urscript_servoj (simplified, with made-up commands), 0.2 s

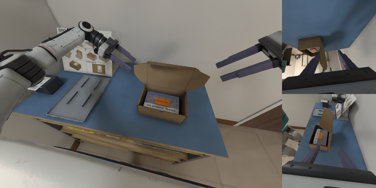R joints 114 58 -110 78 -37 77 -72, 524 -241 244, 6 70 -72, 100 -7 1, 77. L joints 81 39 -71 53 130 -83 -81, 599 168 176, 1 -82 -58, 100 -2 3, 79. Torso joints 312. Base. Head 12 50. Camera 145 16 477, 63 13 -77, 21 -98 0
right: servoj([1.9973, 1.0110, -1.9163, 1.3558, -0.6387, 1.3442, -1.2493])
right: rq_move(101)
left: servoj([1.4057, 0.6798, -1.2441, 0.9185, 2.2673, -1.4533, -1.4081])
left: rq_move(98)
set_torso([0.312])
set_base([0.000, 0.000, 0.0000])
set_head([0.2097, 0.8740])

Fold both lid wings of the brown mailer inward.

right: servoj([1.8584, 1.0145, -1.8810, 1.2260, -0.5537, 1.3355, -1.4136])
right: rq_move(89)
left: servoj([1.4062, 0.6787, -1.2440, 0.9156, 2.2676, -1.4551, -1.4094])
